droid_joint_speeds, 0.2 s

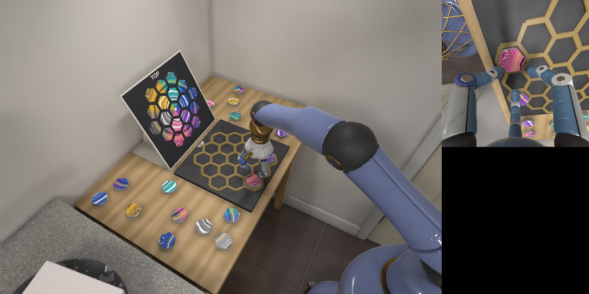R joints 18 49 -33 82 30 58 2, 485 -340 71, 0 1 -100, 50 -87 0, 49, tips 0 -33 147, 28 16 147, -28 16 147. Torso joints 528. Base. Camera 486 320 892, 12 -66 -74, -98 -17 -1

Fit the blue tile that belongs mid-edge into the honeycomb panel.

[-0.65, -0.16, -0.08, 0.37, 0.06, -0.19, 0.89, 0.65, 0.000, 0.000, 0.000, 0.000, 0.000, 0.000, 0.000, 0.000, 0.000, 0.000, 0.000, 0.000, 0.00]
